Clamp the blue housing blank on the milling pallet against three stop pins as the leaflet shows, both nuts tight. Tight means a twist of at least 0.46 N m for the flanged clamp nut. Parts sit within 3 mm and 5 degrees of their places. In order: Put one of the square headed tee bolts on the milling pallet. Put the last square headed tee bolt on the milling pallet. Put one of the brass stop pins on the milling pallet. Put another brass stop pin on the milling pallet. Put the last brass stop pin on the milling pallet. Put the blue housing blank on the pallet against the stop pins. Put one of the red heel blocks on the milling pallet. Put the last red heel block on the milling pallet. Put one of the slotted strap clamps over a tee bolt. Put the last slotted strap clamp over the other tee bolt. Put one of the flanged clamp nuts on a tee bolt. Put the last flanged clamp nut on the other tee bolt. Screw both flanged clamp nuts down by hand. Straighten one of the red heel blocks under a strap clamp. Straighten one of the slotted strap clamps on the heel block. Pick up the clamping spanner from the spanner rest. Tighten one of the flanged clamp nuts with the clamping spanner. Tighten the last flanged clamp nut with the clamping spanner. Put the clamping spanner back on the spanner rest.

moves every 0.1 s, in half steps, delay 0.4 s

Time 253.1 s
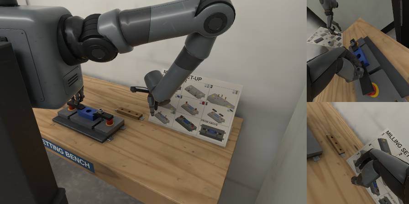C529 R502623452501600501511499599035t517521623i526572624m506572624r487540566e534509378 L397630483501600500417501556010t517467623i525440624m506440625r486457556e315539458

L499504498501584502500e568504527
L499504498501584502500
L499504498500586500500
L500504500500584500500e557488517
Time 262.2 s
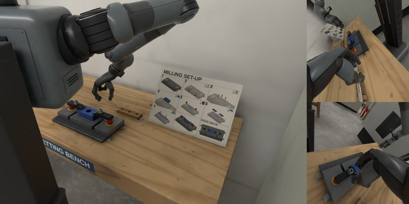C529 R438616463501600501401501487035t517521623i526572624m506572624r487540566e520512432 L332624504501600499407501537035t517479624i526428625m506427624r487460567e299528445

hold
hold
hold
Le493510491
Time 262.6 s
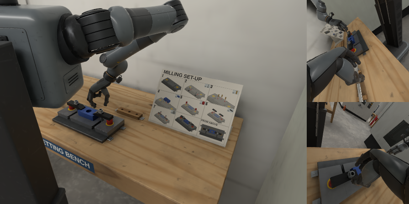C529 R435623464500600500402500478035t517521623i526572624m506572624r487540566e516518437 L333624504501600499407501537035t517479624i526428625m506427624r487460567e299527445

Le490526486
Le489532484
Le491530484
L499502498e490534480
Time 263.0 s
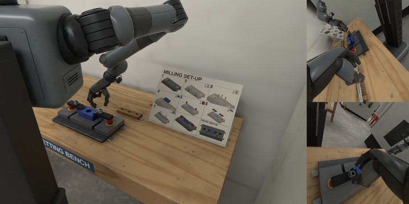C529 R435623464501600501402501478035t517521623i526572624m506572624r487540566e516518437 L333624504501600499407501537035t517479624i526428625m506427624r487460567e299528445

Le493536481
Le495538483
Le497538482
Le500542484
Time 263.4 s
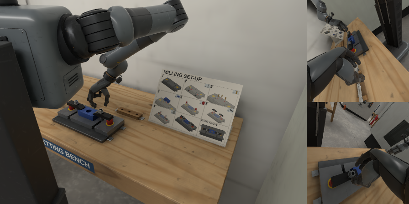C529 R435623464501600501402501478035t517521623i526572624m506572624r487540566e516518437 L332623504501600499407501537035t517479624i526428625m506427624r487460567e296535441

L502500499e501542483
Le503534487
hold
hold
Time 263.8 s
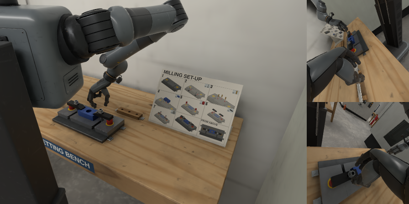C529 R435623464501600501402501478035t517521623i526572624m506572624r487540566e516518437 L333623504501600499407501537035t517479624i526428625m506427624r487460567e296544437

L504500499500498500500
L519500493500486500500
L538500487500470500500
L561500481500456500500
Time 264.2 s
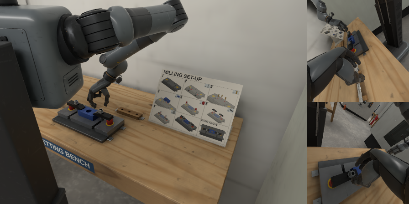C529 R435623464501600501402501478035t517521623i526572624m506572624r487540566e516518437 L333624504501600499407501537035t517479624i526428625m506427624r487460567e296548435

L578500474500444500500
L584500472500438500500
L586500474502436499500
L582500475502438499500
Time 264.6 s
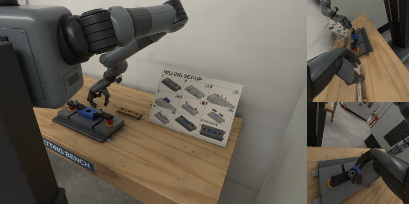C529 R435623464501600501402501478035t517521623i526572624m506572624r487540566e516518437 L341624502501600499401501517035t517479624i526428625m506427624r487460567e293547430

L578500476501442498500
L576500476501446498500
L578500476499446498500
L582498475500444500500
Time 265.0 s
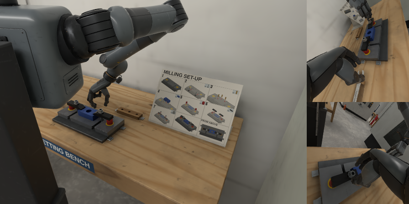C529 R435623464501600501402501478035t517521623i526572624m506572624r487540566e516518437 L358624496500600499405500470035t517479624i526428625m506427624r487460567e288543423

L582500475502440499500
L585500476502436499500
L585500476502436501500
L577500478502442501500
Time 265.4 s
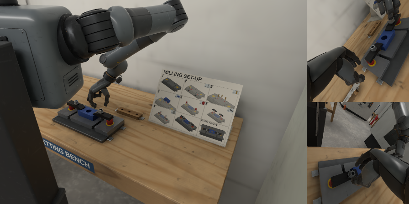C529 R435623464501600501402501478035t517521623i526572624m506572624r487540566e516518437 L375624491501600498424499434035t517479624i526428625m506427624r487460567e290554420

L560500483500456500500
L538500489500472500500
L517500495501488502500
hold
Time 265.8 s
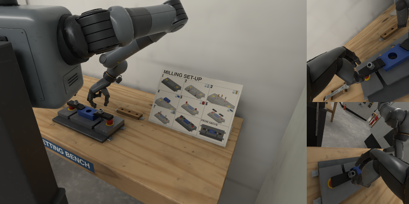C529 R435623464501600501402501478035t517521623i526572624m506572624r487540566e516518437 L393623486501600500462501408035t517479624i526428625m506427624r487460567e306578416

L498502499500500500500
hold
hold
R502500499500480500500 L502498499500518500500
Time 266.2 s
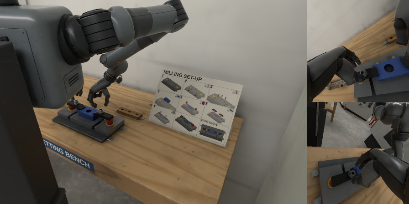C529 R435623464501600501402501479035t517521623i526572624m506572624r487540566e516518437 L398623485501600500474500403035t517479624i526428625m506427624r487460567e313584416

R502500499500456500500 L500500500500540500500
R500502500500432500500e476532525 L498500501500560500500e450446529
R498504501500414500500 L498502501500576500500
R498516501498404499500e445536547 L498516499499586498500
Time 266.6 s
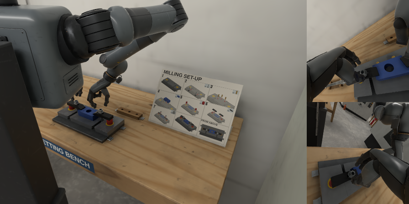C529 R435623464501600501404501473035t517521623i526572624m506572624r487540566e516519437 L398623484501600500469501405035t517479624i526428625m506427624r487460567e311583416

R498530501498404499500e433534550 L500530500499586498500
R501530502500422500500e439530540 L500528500499568498500
R502522499500444500500e454518528 L500520500499548498500
R501510498499470498500e477508513 L500508500500526500500
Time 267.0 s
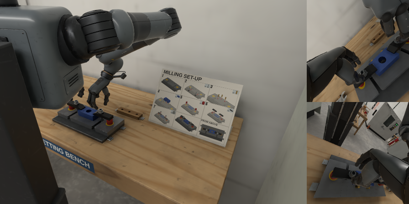C529 R435625464500600501436501423035t517521623i526572624m506572624r487540566e508527444 L398625484501600500425501434035t517479624i526428625m506427624r487460567e301569424

Re491504505 L499502498500508500500
R499500498502500499500 L501500498
hold
R501500502
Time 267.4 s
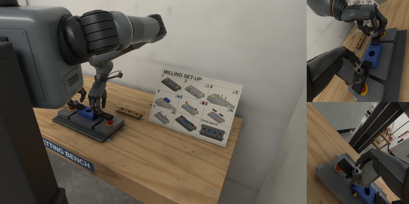C529 R435630464500600500475500403035t517521623i526572624m506572624r487540566e499531450 L398630484501600500406501467035t517479624i526428625m506427624r487460567e300560433

hold
hold
hold
hold
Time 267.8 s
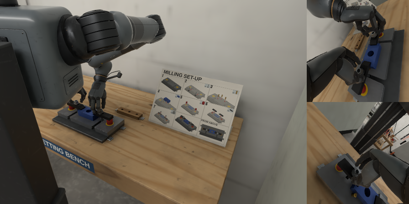C529 R435630464500600501475501403035t517521623i526572624m506572624r487540566e498531450 L398630484501600500405501468035t517479624i526428625m506427624r487460567e300560433

hold
Rt500505500i500497500m500496500 Lt500495500i500505500m500505500
hold
Ri500497500m500496500 Lt500495500
Rt500504500i500497500m500496500 Lt500495500i500505500m500505500
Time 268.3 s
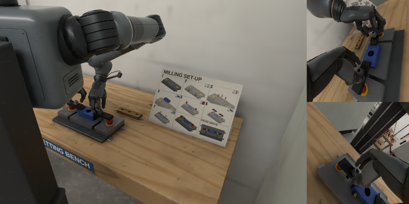C529 R435630464500600501475501403035t517521623i526572624m506572624r487540566e499531450 L398630484501600500405501467035t517479624i526428625m506427624r487460567e300560433

Ri500497500m500496500 Li500505500m500505500
Rt500503500i500497500m500496500 Lt499496500i500505500m500505500
Rt500503500i500497500m500495500 Lt500496500i500505500m500505500
Rt500503500i500497500m500495500 Lt500498500i500505500m500505500
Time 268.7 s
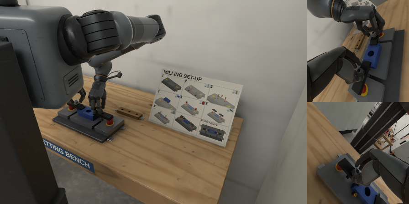C529 R435630464500600501475501403026t517526623i526569624m506567624r487540566e499531450 L398630484501600500405501467024t517474624i525433625m506433624r487460567e300560433

Rt500504500i500497500m500495500 Lt500501500i500505500m500505500
Rt500504500i500497500m500495500 Lm500499500
Rt500499500i500497500m500501500 Lt501488497i500504499m500503498r500500499
Rt500501500i500501501m500499500 Lt502477493i500507497m500507496r500500497
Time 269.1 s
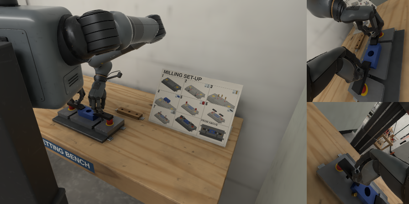C529 R435630464500600501475501403017t517529623i525565624m506562624r487540566e499531450 L398630484501600500405501467015t517471624i525439625m506438625r487460567e300560433

Rt501510497i500497499m500495497r500500499 Lt502477493m500509496
Rt502520494i499493498m500490496r500500497 Lt501482494r500500497
Rt502522492i499490496m500489495 L502500501i499507497m500510496r500500497
Rt502516495i499491497m500492497r500500497 Lr500500497
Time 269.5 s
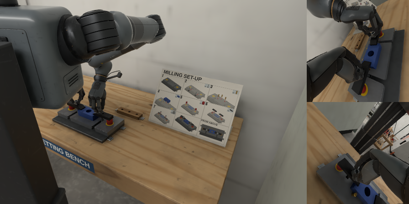C529 R435630464500600501475501403016t517530624i525563625m506561625r487540566e498531450 L398630484501600500405501467012t517469623i524442625m506439624r487460566e300560433

R500500500500504500500i499490497r500500497 L502500499500510500500t501481494r500500497
R500500500500512500500r500500497 L502500499500524500500t502478492i499508497m500511495r500500497
R502500499500522500500r500500497 L501500502500542500500t502476491i499509497m500513494
R502500499500530500500 L501500502500562500500t501479492i499508497m500511495r500499497
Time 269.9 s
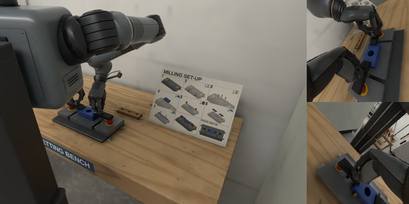C529 R435630464500600501475501403010t517534623i525563624m506558624r487540563e498531450 L398630484501600500405501467011t517468623i524442624m506440624r487460562e300560433

R502500501500534500500r500501497 L501500502500574500500t501477492i499509497m500512495e530482548
R502500499500536500500 L502500501500576500500t501476491m500513494
R500500500500536500500e523492485 L502500501500576500500r500499499
R501500502501536502500r500501499 L502500501498578501500r500498499
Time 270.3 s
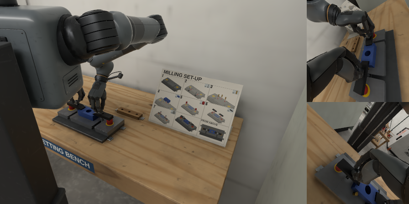C529 R435630464500600501461501408010t516533623i525563624m506558624r487540560e502531449 L398630484501600500400501497009t518467623i524443624m506440624r487459559e302554440

R502500499501536502500 L502500501498578501500
R502500499500538500500e524488483 L502500501500578500500
R502500499500536500500r500501499 L504500499500576500500
R502498499501536502500 L504500499500576500500
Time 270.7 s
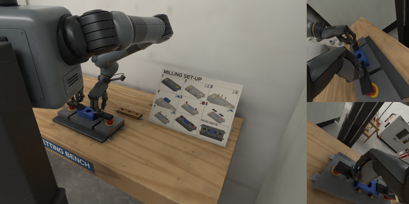C529 R435630464500600501438501422010t516533623i525563624m506557624r487541557e507530445 L397630484501600500415501552009t518467623i524443624m506440624r487458557e311555449

R502500499501536502500e518486484 L502500501500578500500t499476490
R502500499500536500500 L504500501501578502500
R500498500500536500500 L504500501502576501500e558490527
R502500499500536500500 L504502501502576499500
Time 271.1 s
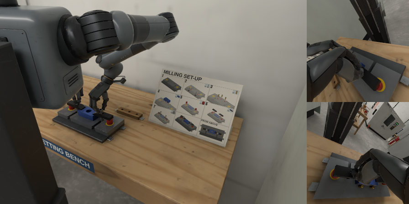C529 R435630464500600501418501442010t516533623i525563624m506557624r486542556e511528442 L397630484501600499456502590009t519467623i524443624m506440624r486457556e323556457

R502500499500532500500 L504502501500568500500
R502500499500526500500 L504500501501554502500
R500500500501516502500 L504500499501534502500
L504500499500516500500
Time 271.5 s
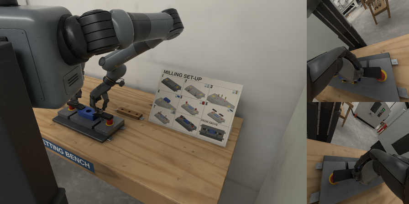C529 R435630464501600501406501467010t516533623i525563624m506557624r486543556e514524439 L397630484501600499512501599009t518467623i524442624m506440624r486457556e335554462

Lt498477491i499510496
hold
hold
hold
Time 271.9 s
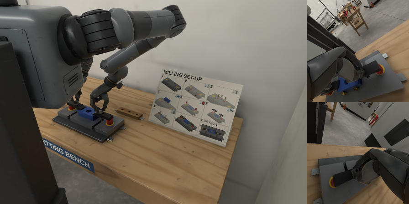C529 R435630464500600501402500479010t516533623i525563624m506557624r486543556e515523438 L397630484500600499538501592009t518467623i524442624m506440624r486457556e340554464

hold
R503500497
Rt503516495m500494498
R502500499
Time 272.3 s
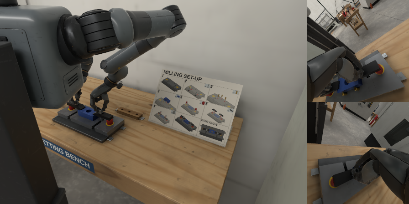C529 R435630464500600501402500479010t516533623i525563624m506557624r486543556e515523438 L397630484500600499539501592009t517467623i524443624m506440624r486457556e340553464

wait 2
Rt502512497i499493498m500495498 Lt499482494i500507497m500511495
R502500499500498500500t501504499i500497499m500498499 L504500499502498499500t500494498i500502499m500504498
Rt500499500i500501500m500501500 Lt500501500i500499500m500499500
R502500499500494500500t500499500m500502500 L504500499500494500500t500501500i500499500m500499500
R502500499500480500500t500499500i500502500m500502500 L504500499500480500500t499502500i500499500m500498500
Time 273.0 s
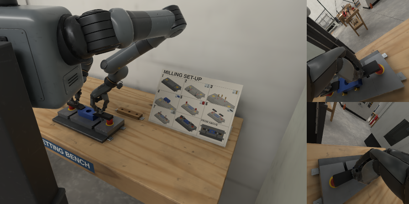C529 R435630464500600501402500479010t516533623i525563624m506558624r486543556e516523438 L397630484500600499539501592009t517467623i524443624m506439624r486457556e340553464

R502502499500464500500t500498500i500502500m500503500e491516511 L502502499500462500500t500502500i500498500m500498500
R500502500499440498500t500494500i501506500m500508500r500499502 L502502499500436500500t500505500i501494500m500495500r500501502e466502489
R500500500499418498500t500491500i501510500m500514500r500499505 L502500499500416500500t500508500i501488500m500490500r500501505
R500500500498408499500m500514500r500500506e453524538 L501498502500408500500i501488500m500493500r500501505
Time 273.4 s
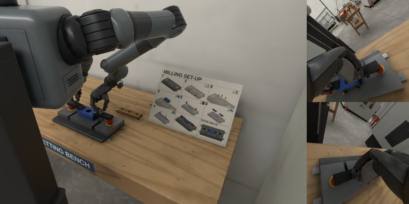C529 R435630464500600501404500472014t516531623i525565625m506559625r486543556e515524438 L397630484500600499532501595014t517469623i525440624m506437625r486457556e339554464

R500500500500410500500i500503500m500506500r500499505 L498500499500408500500i501493500r500501505
R498498501500428500500i500498500m500499500r500499505 L498500499500424500500i500499500r500501505
R498498501499448498500m500497500r500499504e460502526 L498500499499446498500r500501504
R500498500499472498500i500498500 L501500498499472498500r500501503
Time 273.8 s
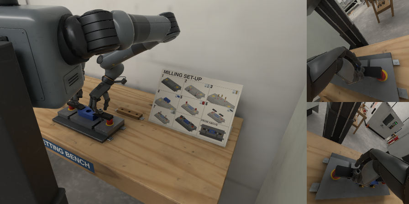C529 R436630464500600500434500425033t516524623i526574625m506572625r487542561e508530444 L398630484500600499475501597031t517476623i526429624m506429625r487458560e329555460

R502500499500490500500r500500502 L502500499500490500500r500501502
hold
hold
Rt501502500i500497500m500497500 Lt500498500i500502500m500503500
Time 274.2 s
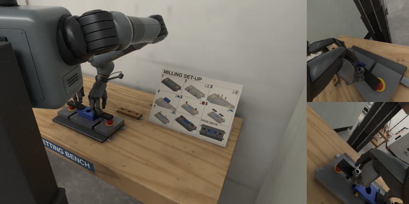C529 R435630463500600500469500405033t516522623i526572625m506572625r487541566e500531450 L397630484501600499438501578033t517478623i526428624m506428625r487459565e319556454

Rt501505500i500495500m500495500 Lt500496500i500504500m500505500
Rm500495500 Lm500505500
Rt500504500i500495500m500495500 Lt500496500i500504500m500505500
Rt500504500i500495500m500495500 Lt500497500i500504500m500505500
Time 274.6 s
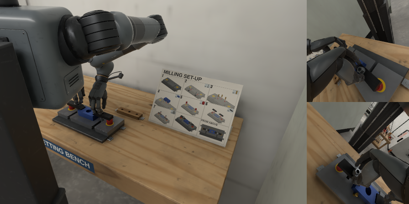C529 R436630464500600500470500405032t516522623i526571625m506571625r487541567e500531450 L398630484500600499437501578032t517478623i526429624m506429625r487460566e319556454

Ri500495500m500495500 Lt500497500i500504500m500505500
Rt500504500i500495500m500495500 Lt500497500i500504500m500506499
R500500500t500504500i500495500m500495500 Lt500497500i500504500m500506500
Rt500499500i499495500m500501500 Lt500496500i500504500m500505500
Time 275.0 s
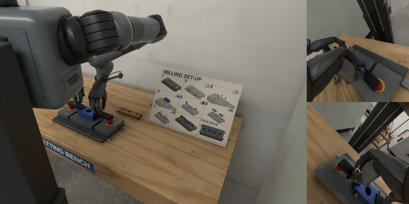C529 R435630464500600500470500405021t517528623i525565625m506564625r487541567e500531450 L398630484500600499437501578022t517473623i525433624m506435625r487460566e319556454

Rt500505499i500497499m500497499 Lt500501500i500500501m500502500
Rt501515495i499493497m500493496r500500497 Lt500491498i500503499m500503498r500500499
Rt502520494i499492497m500491496 L500500500t502481494i499508497m500507496r500500497
R500500500500502500500t502518494i499492497r500500497 L500500500500502500500t502480494i499509497
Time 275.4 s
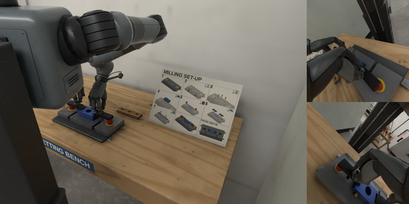C529 R435630464500600500470500405016t517529624i525560625m506561625r487541567e500531450 L398630484501600499437501578015t517471624i525438625m506441625r487460566e319556454

R500500500500514500500t502518495i499491497m500491497r500500497 L500498500500516500500t502484495m500507496r500500497
R500500500500530500500i499490497r500500497 L500498500500532500500t502483495i499511497m500509497r500500497e523492516
R502500499500548500500r500500497 L502500499500548500500m500509496r500500497
R501500498500564500500 L502500499500564500500t501482494i499512496r500500497
R502500499500570500500t503518494i499489496m500491496r500500497e543486469 L502500499500570500500t501481494r500500497
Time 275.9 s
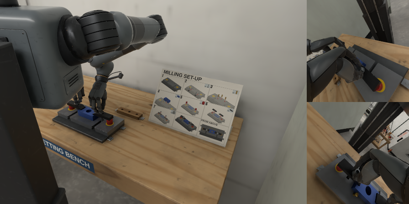C529 R435630464500600500468500405012t517531623i525560625m506560624r487541564e501531449 L397630484501600499439501579012t517468623i525438625m506442624r487460564e320556455

R500500500500568500500t504521492i499488495m500490495 L500500500501570502500t502479492i499513495m500509496
R500500500502568499500t504523491i499487495m500488494r500501497 L500500500502570501500t502476491i499514495m500510495r500499498
R500500500502568501500t504524491e532472472 L500500500502568499500
R500500500501554502500i499486495 L500500500500556500500r500499499
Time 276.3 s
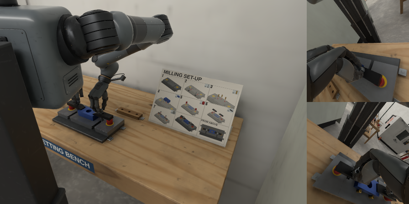C529 R435630464500600500434500425012t516532623i525560625m506560625r487541560e509529444 L397630484501600499475501597011t517468623i525438625m506444624r487460560e330555460

R500500500500538500500r500501499 L500498500501540502500r500499499
R500500500500520500500 L501498502501520502500
L501500502500506500500
L500500500r500499499
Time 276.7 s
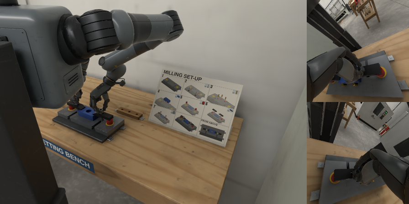C529 R435630464500600500406500466011t516532623i525560625m506560624r487542557e515524438 L397630484501600499526500597010t517468623i525438625m506444624r487459558e338554463

R500500500502500499500
hold
hold
Rt503518494i499489496m500491496 Lt502482494i499511497m500507497
